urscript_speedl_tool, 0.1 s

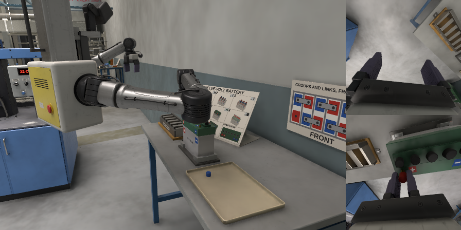R 56 285 1050, 0 100 0, 31 0 -95, 18. L -281 110 1538, 0 100 0, 74 0 -68, 94. Base. Camera 477, -1 27 96, 100 3 0

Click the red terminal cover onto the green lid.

speedl(in_tool([0.001, -0.005, 0.039, 0.00, 0.00, 0.00]), a=5) # right
rq_move(228) # right
speedl(in_tool([0.000, 0.000, 0.000, 0.00, 0.00, 0.00]), a=5) # left
rq_move(0) # left
set_base([0.000, 0.000, 0.00])
